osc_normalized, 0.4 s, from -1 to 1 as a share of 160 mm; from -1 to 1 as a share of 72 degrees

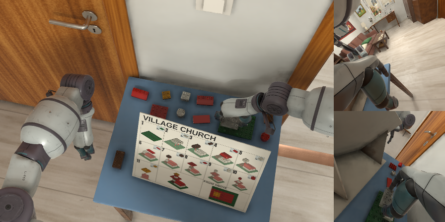R 676 -197 71, 1 1 -100, 52 85 2, 36, tips 21 19 153, 21 95 154, 9 55 79. L 735 318 85, 0 0 -100, 99 -15 0, 50, tips 22 -10 154, 21 -106 155, 8 -54 93. Base. Camera 227 138 1449, 37 -8 -93, -28 -96 -2

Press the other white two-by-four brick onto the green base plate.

[-0.029, -0.050, -0.029, -0.004, 0.001, -0.001, 0.65, 0.000, 0.000, 0.000, 0.000, 0.000, 0.000, 0.000, 0.000, 0.000, 0.000, 0.000, 0.000, 0.000, 0.000, 0.000, 0.16, 0.000, 0.000, 0.000, 0.000, 0.000, 0.000, 0.000, 0.000, 0.000, 0.000, 0.000, 0.000]
